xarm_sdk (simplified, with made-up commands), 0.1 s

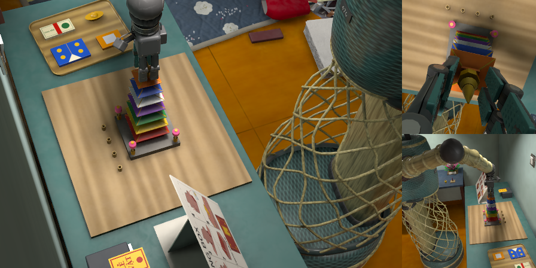R 668 -73 314, 1 1 -100, 7 -100 -1, 38. Camera 821 884 1478, -18 -52 -83, -97 22 7
arm.set_servo_cartesian([667.7, -73.1, 314.1, -179.6, -0.5, 4.2])
arm.set_gripper_position(291)

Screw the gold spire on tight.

arm.set_servo_cartesian([668.4, -72.6, 313.9, -179.5, -0.5, 4.2])
arm.set_gripper_position(377)
